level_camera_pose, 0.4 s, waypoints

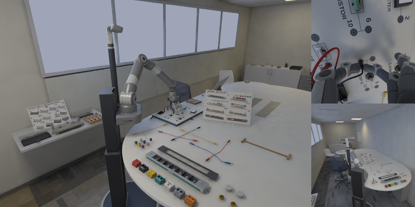R 171 745 1776, 8 99 -13, 51 -15 -85, 5, tips 0 -18 158, 30 96 175, 0 10 159, -30 102 174. Base. Camera 798, -1 35 94, 100 2 0
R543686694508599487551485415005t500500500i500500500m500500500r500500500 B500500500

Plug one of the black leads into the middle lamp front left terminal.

R543687694508599486551484415000t500510495i500501500m500486492r500500499
